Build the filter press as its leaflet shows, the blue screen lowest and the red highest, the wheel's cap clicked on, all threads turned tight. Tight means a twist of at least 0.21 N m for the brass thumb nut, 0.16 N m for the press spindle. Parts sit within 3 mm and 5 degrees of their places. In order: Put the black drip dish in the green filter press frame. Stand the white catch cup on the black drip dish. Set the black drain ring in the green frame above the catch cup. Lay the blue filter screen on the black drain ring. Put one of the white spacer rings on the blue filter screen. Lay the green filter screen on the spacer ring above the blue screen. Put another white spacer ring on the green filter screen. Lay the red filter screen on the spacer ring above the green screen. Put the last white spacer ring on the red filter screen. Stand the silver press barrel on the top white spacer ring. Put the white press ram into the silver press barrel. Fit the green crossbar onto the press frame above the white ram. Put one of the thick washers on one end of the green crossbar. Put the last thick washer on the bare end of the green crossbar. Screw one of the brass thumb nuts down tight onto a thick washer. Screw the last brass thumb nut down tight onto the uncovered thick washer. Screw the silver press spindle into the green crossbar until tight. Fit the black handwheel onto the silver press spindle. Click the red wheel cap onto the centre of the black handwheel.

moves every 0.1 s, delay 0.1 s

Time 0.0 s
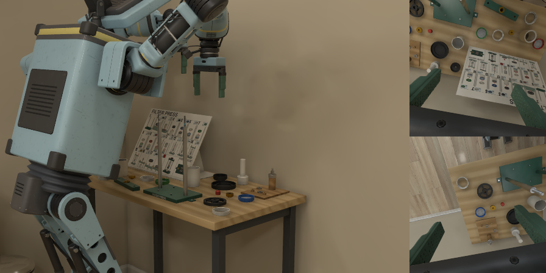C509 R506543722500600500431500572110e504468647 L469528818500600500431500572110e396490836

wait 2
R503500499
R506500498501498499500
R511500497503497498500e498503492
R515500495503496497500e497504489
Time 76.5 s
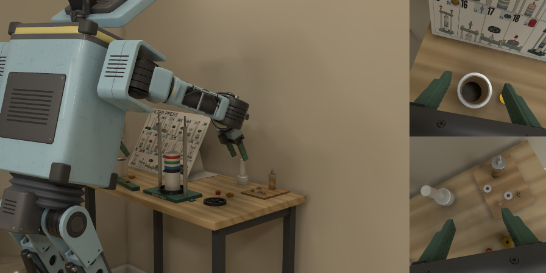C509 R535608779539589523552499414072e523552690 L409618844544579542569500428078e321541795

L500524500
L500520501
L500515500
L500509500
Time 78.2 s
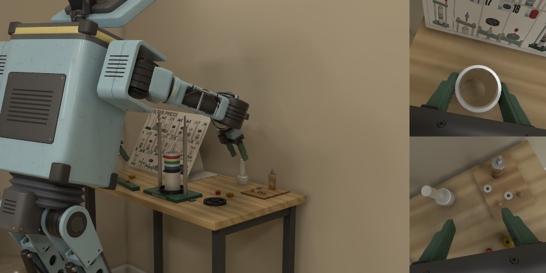C509 R535608779539589523552499414072e523552690 L411621840544579542569500428059e322544795

L520479457e505500501
L521481455e510502502
L521481455e514502503
L522482454e519503504
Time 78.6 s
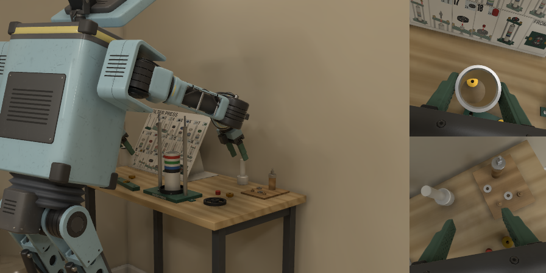C509 R535608779539589523552499414072e523552690 L420611823544579542569500428059e323543796

L522481455e522503504
L521481455e526503503
L521481455e530503503
L521481455e534503502
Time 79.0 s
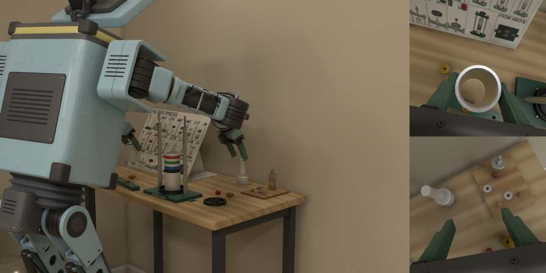C509 R535608779539589523552499414072e523552690 L430603804544579542569500428059e333545798

L521482454e538504501
L521481454e542503499
L521482455e544502496
L521481455e547501493
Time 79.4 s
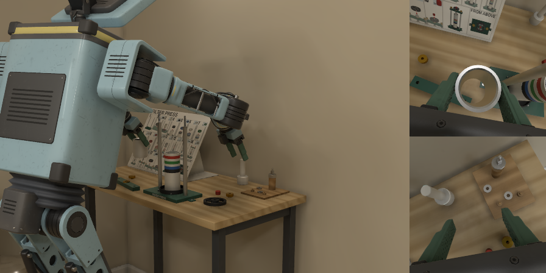C509 R535608779539589522552499414072e523552690 L440595785544579542569500428059e349546799

L521481455e549500490
L521483455e550500487
L522482458e549497484
L523486467e543486486
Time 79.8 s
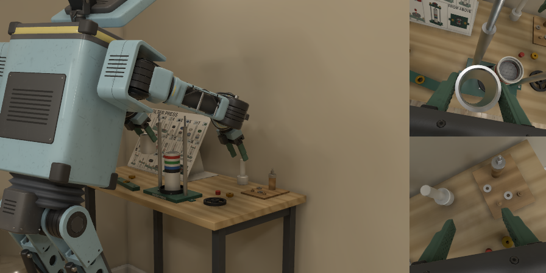C509 R535608779539590522552499414072e523552690 L450587766544579542569500428059e370546795

L523491479e533483488
L523497494e519490492
L520501503
L512502505
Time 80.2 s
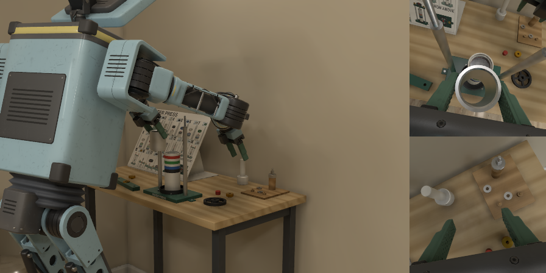C509 R535608779539589523552499414072e523552690 L460583757544579542569500428059e385541790

hold
hold
hold
L508500507
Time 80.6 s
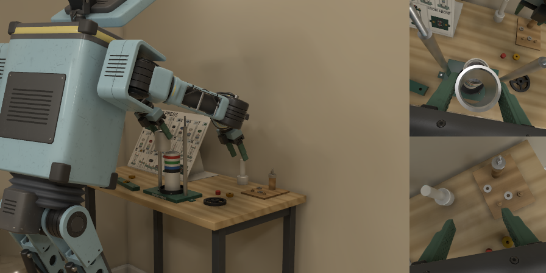C509 R535608779539589523552499414072e523552690 L464584758544579542569500428059e386541790

L516501514
L518501516
L515501513
L510502509
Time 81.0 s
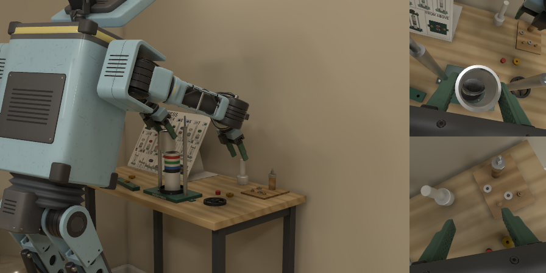C509 R535608779539589523552499414072e523552690 L469584763544579542569500428059e386541790

L506504505
L502505502
L501505501
L500506500
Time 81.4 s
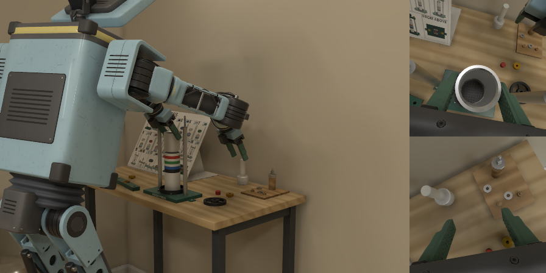C509 R535608779539589523552499414072e523552690 L472586766544579542569500428059e386542789

L500507500
hold
hold
hold
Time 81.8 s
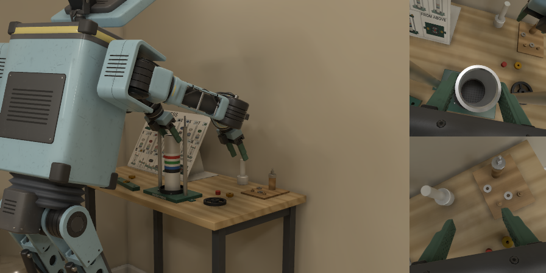C509 R535608779539589523552499414072e523552690 L472588766544579542569500428059e386543789

L500501500500500500513
hold
hold
hold
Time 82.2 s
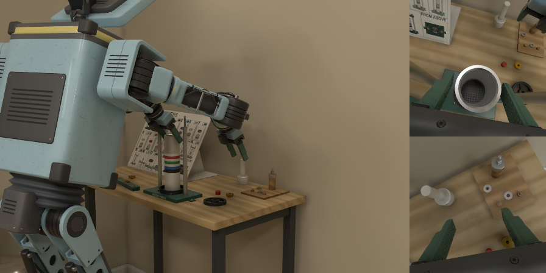C509 R535608779539589523552499414072e523552690 L472589766544579542569500428072e386543789

L496494497
L490482491
L484478489500503500500
L480483491499506502500e489487510
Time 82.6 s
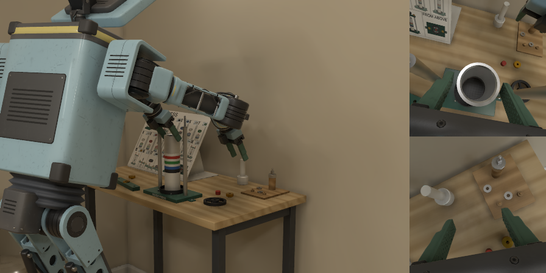C509 R535608779539589523552499414072e523552690 L470585764544579542569500428072e386542790

L476494496498511504500
L473505501497517505500
L471513505496521506500
L471517507496522507500
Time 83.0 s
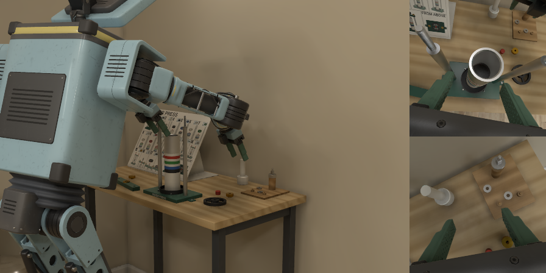C509 R535608779539589523552499414072e523552690 L460582761547582532556500417072e377538795

L471518507497522507500
L471518507498522507500
L470519508498523507500
L470519509499523507500e463493506
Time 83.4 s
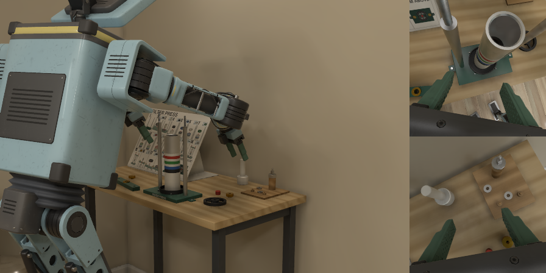C509 R535608779539589523552499414072e523552690 L447589764546588513527500404072e358539800

L470518509500523506500e466493504
L470518508500523505500e468494502
L469519508500523505500
L469518510501523505500
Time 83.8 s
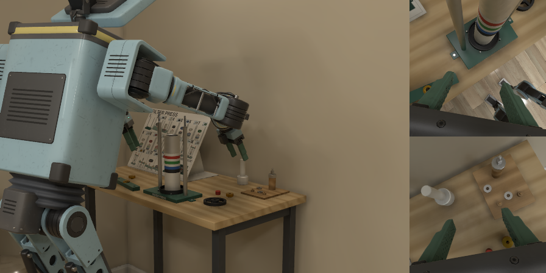C509 R535608779539589523552499414072e523552690 L434598767539592497492500400072e343536801

L469519510501523504500
L469519510501524503500
L468519510502524503500
L468519510502524503500
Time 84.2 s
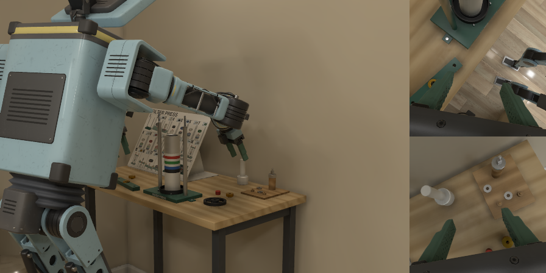C509 R535608779539589523552499414072e523552690 L420606770531594486459500409072e332536799

L468519510501523502500
L469518510501523501500e482498496
L471517509501522501500
L475515509501519501500
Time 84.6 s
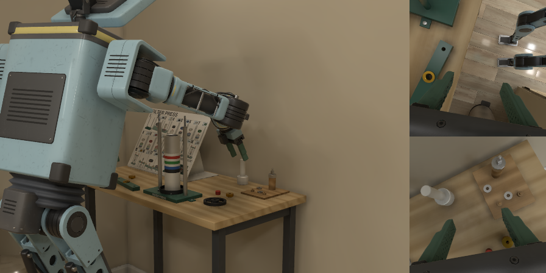C509 R535608779539589523552499414072e523552690 L406614774522595478430500428072e323535797

L482511506501514501500
hold
hold
L500500500500500500500
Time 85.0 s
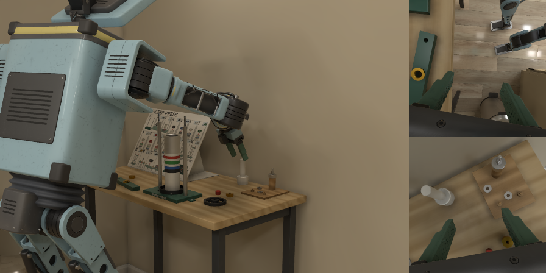C509 R535608779539589523552499414072e523552690 L399618776517596476417500444072e319536796

hold
hold
B504499500
B516495500
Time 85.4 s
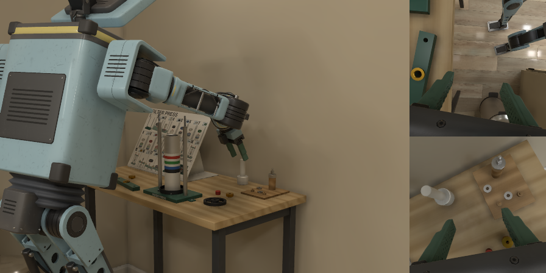C509 R535608779539589523552499414072e523552690 L398618776517596476417500444072e319536796

B531491499
B542487499
L504501503 B544486499
B538488499
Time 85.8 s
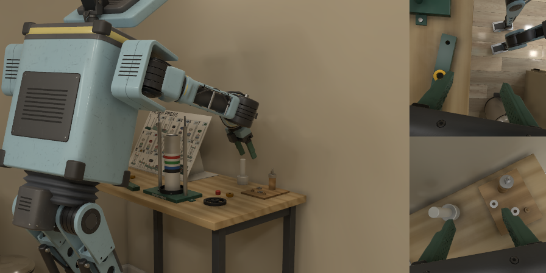C509 R546608789539589522551499414072e532552698 L410618786517596475417500444072e328536804

B524493499
hold
hold
hold
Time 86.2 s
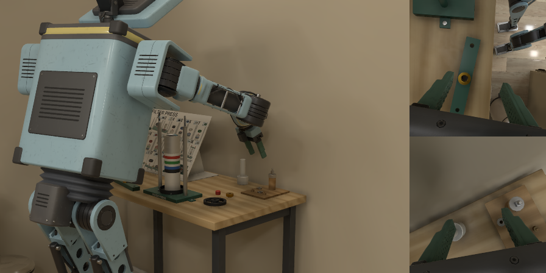C509 R553608795538590522551499414072e541552705 L417618792516596475417500444072e337536812

hold
hold
hold
hold
